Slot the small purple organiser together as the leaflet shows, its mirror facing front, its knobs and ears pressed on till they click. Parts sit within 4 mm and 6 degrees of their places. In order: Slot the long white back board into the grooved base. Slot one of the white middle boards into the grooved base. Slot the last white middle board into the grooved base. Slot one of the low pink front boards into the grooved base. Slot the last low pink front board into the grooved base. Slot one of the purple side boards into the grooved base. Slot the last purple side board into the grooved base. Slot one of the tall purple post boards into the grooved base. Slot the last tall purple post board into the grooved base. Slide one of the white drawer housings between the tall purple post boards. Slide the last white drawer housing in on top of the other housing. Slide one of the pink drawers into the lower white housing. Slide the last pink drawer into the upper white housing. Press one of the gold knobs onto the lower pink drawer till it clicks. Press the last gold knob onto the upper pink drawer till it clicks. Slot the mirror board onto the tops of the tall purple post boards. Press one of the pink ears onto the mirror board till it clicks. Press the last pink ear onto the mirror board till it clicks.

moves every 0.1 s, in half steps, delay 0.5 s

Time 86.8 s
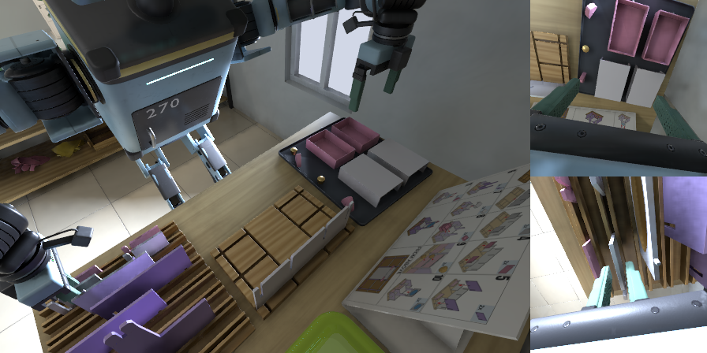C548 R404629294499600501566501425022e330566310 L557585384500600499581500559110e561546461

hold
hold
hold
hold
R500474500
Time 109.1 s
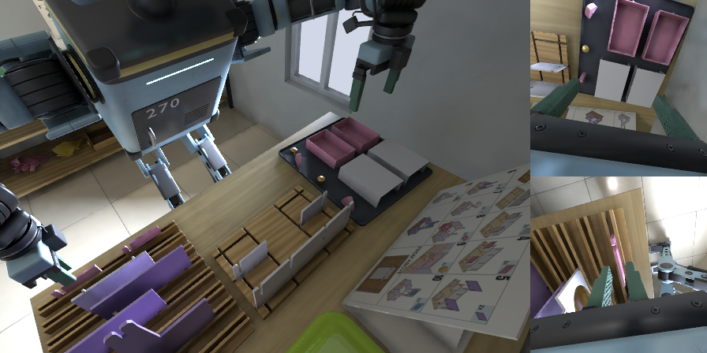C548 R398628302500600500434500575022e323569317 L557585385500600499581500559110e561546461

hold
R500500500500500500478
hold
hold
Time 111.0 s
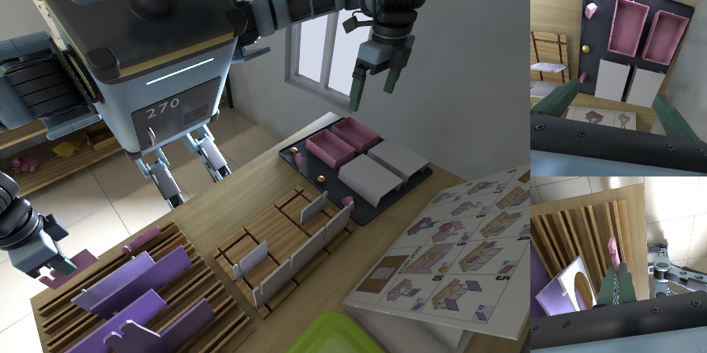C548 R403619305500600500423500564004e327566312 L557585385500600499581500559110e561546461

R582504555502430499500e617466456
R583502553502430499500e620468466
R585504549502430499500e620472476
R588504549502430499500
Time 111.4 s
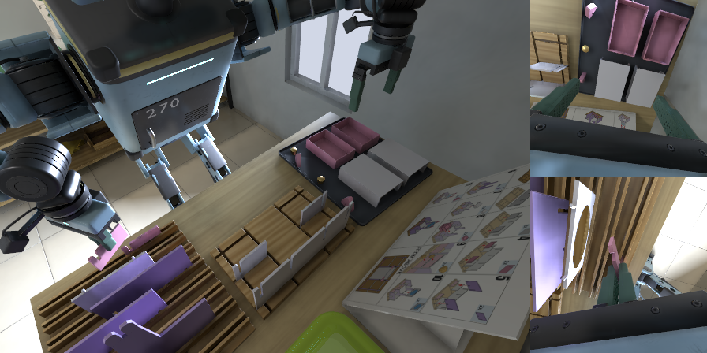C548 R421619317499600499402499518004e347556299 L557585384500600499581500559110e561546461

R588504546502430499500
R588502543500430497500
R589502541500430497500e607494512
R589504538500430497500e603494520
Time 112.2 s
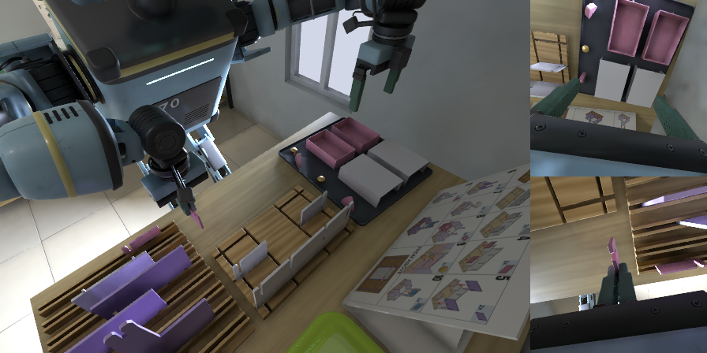C548 R457620337500600500436500423004e399547292 L557585384500600499581500559110e561546461

R593502527499430498500
R593504527499430498500
R593504527499430498500
R589504525500432500500
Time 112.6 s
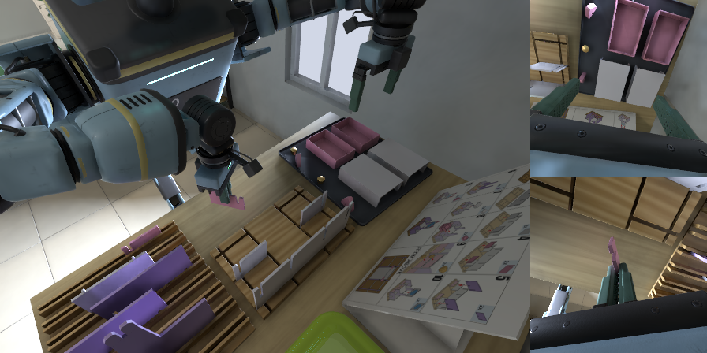C548 R477621345500600500484500401004e420548298 L557585385500600499581500559110e561546461

R580508522500442500500
R562516516499454498500
R537528509500472497500
R514536502500488497500
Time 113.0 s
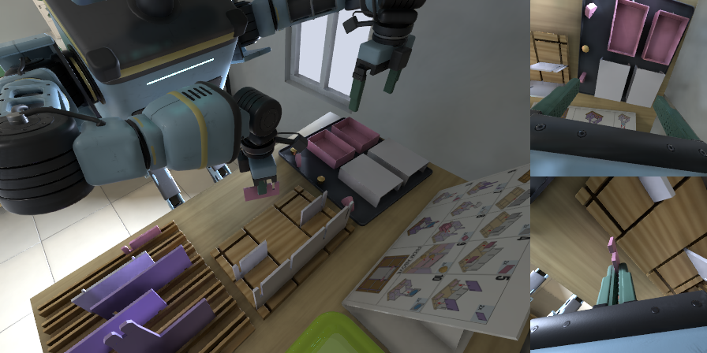C548 R498622350500600499535500407004e437553307 L557585385500600499581500559110e561546461

R502526499
hold
hold
R500500500
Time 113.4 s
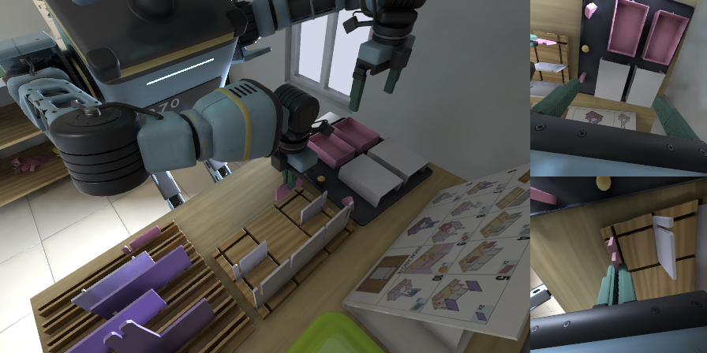C548 R511625354499600500565500424004e447558316 L557585385500600499581500559110e561546461

R499504498
R499506498
R499510498
R500512500
R500512500
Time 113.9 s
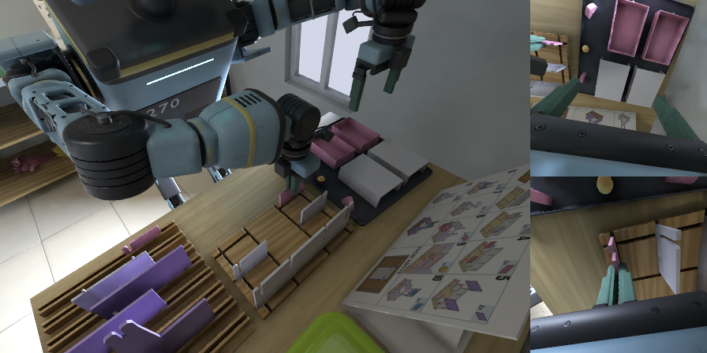C548 R511629354500600499566499425004e447560316 L557585385500600499581500559110e561546461

R500510500
R500510500
R500512500
R500510500
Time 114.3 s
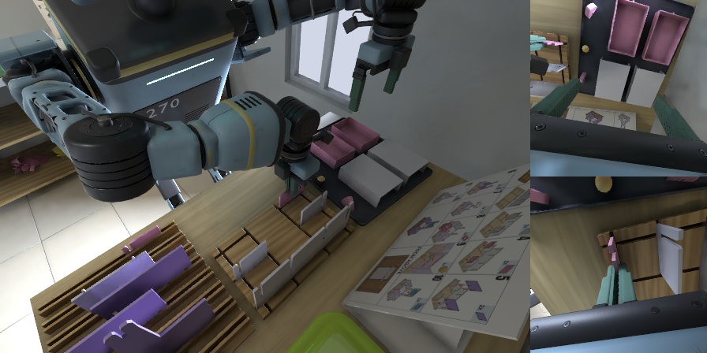C548 R511631354500600500566500425004e447561315 L557585385500600499581500559110e561546461

hold
hold
R500500500500500500510
R500500500500500500508
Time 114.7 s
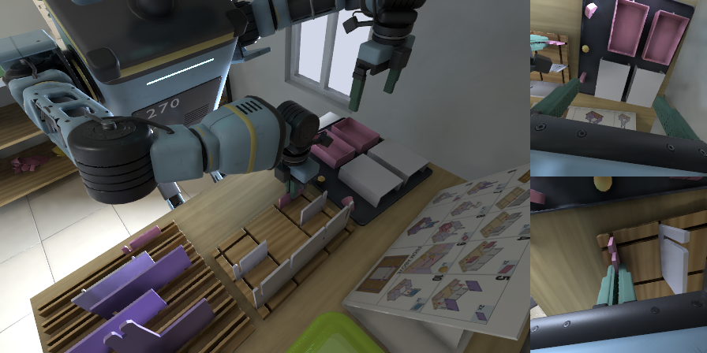C548 R511633354500600499566499425004e447562316 L557585385500600499581500559110e561546461

hold
hold
hold
hold
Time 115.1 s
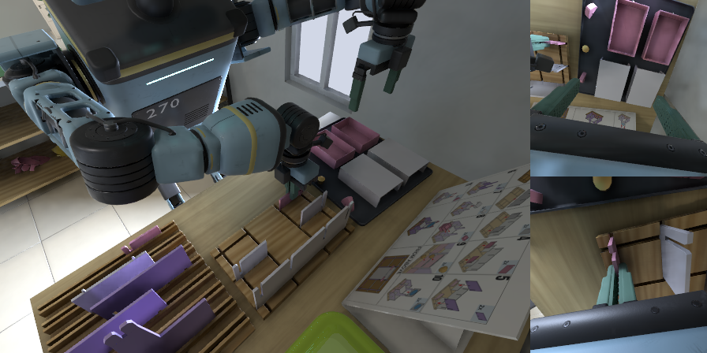C548 R511634354500600499566499425012e447562316 L557585385500600499581500559110e561546461

R500478500500500500510e501482502
R499456498500502500500e496468498
R488446494500512500500
R473454491500526500500
R456474486500546500500
R441492479500562500500
R433502475500570500500
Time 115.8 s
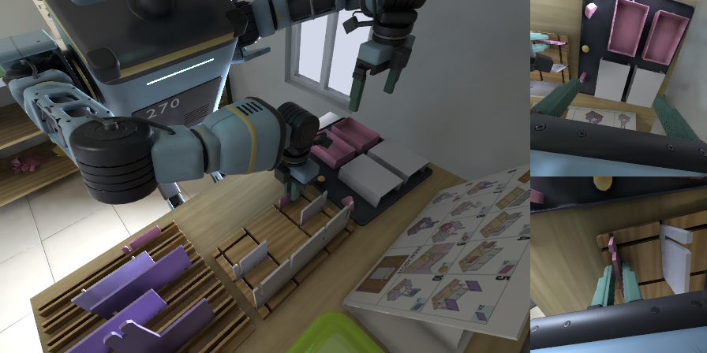C548 R511630354500600499566499425022e447559316 L557585384500600499581500559110e561546461

R432502477500570500500
R431502475501572502500e446482466
R431502475500574503500
R432502477498572501500
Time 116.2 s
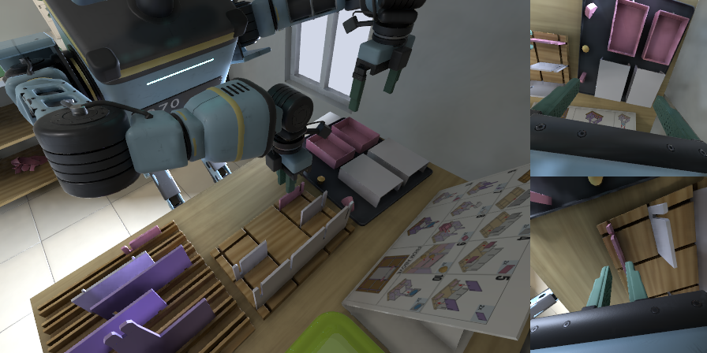C548 R504623352500600499544499410022e440553309 L557585385500600499581501559110e561546461

R431504475500572500500
R431502475500572500500
R431502475500572503500e439488476
R432502477500572503500e440488480
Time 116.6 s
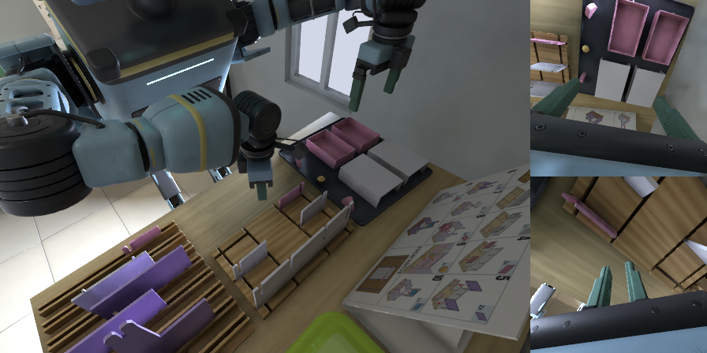C548 R489623346500600499492499400022e428550302 L557585385500600499581501559110e561546461

R432502477501572502500e431492479
R431502475501572502500e428496482
R431502475498572501500e428496485
R429504476500572503500e425502487
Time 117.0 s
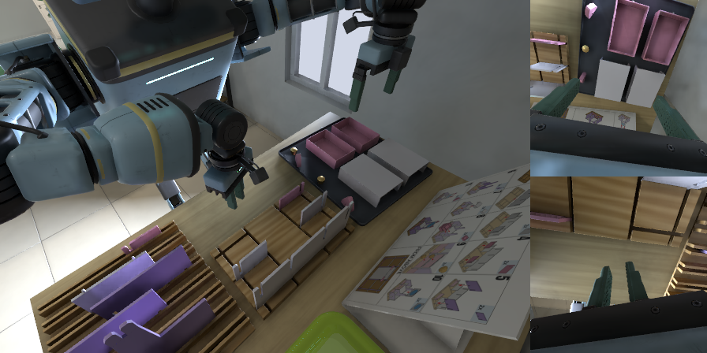C548 R474624341500600498442499418022e415548296 L557585384500600499581501559110e561546461

R432502477500572503500e422502489
R431502475500572503500e421506495
R431502475498572501500e416510499
R429502476500572500500e408512505
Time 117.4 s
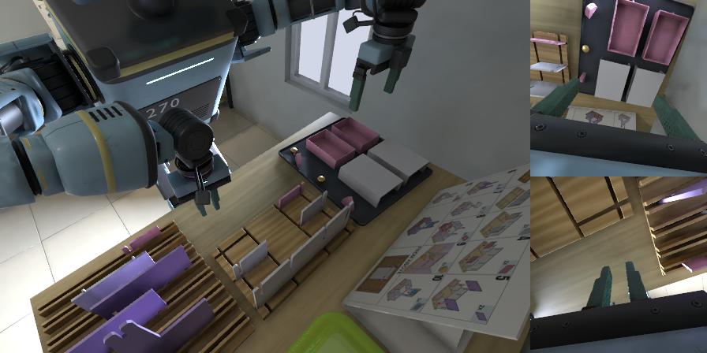C548 R459624336499600499408499460022e399547292 L557585384500600499581501559110e561546461

R432502477501572502500e406514509
R436502478501568502500e410516514
R443502478500562503500
R458502482500546503500
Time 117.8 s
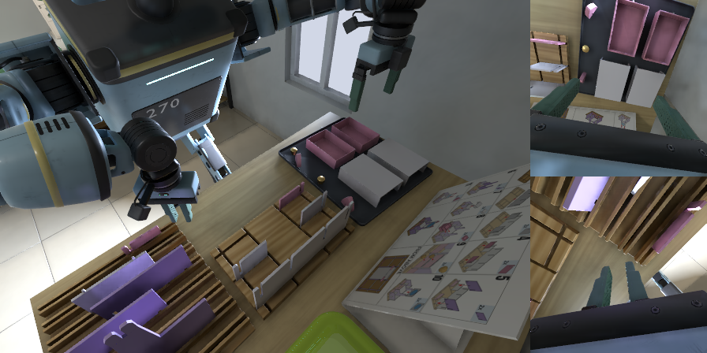C548 R444624331498600500401498513022e381548290 L557585385500600499581501559110e561546461

R482502489501522502500
hold
R500500500
hold
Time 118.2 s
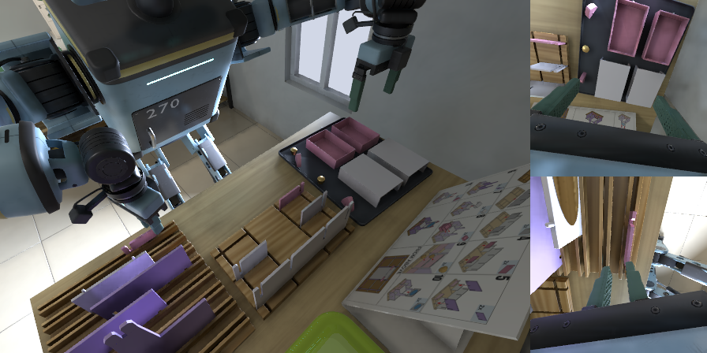C548 R430625326498600502420498560022e362552293 L557585384500600499581501559110e561546461

R500500500
R500502500
R500508500504502495500
R497516500507502490500
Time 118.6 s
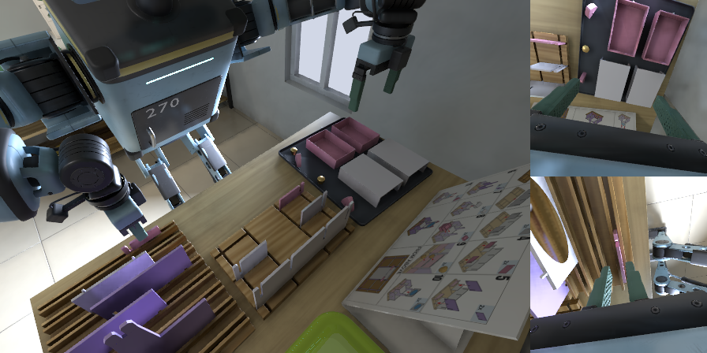C548 R426625324498600503431497572022e358553294 L557585385500600499581501559110e561546461

R493520498510502487500
R494522499512504486500
R494524499511504484500
R494522499509504486500
R494520499509504486500
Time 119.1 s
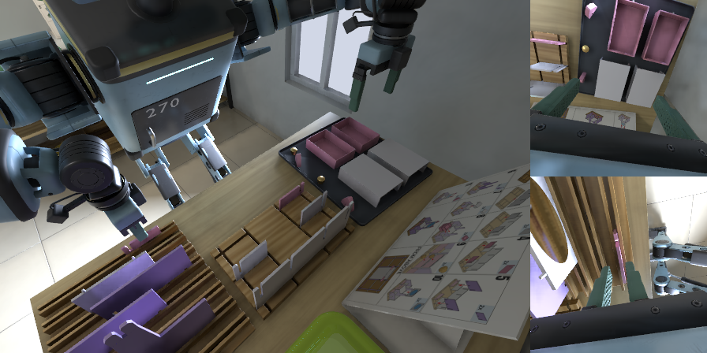C548 R426626324500600504431497572022e355555295 L557585385500600499581501559110e561546461

R496516498507502490500
R497510500505502494500
hold
hold
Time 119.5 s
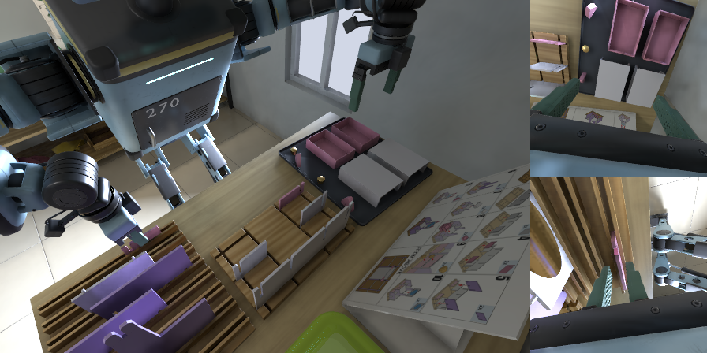C548 R424631324511599512432499574022e345561300 L557585384500600499581501559110e561546461

hold
R500500500500500500478
hold
hold
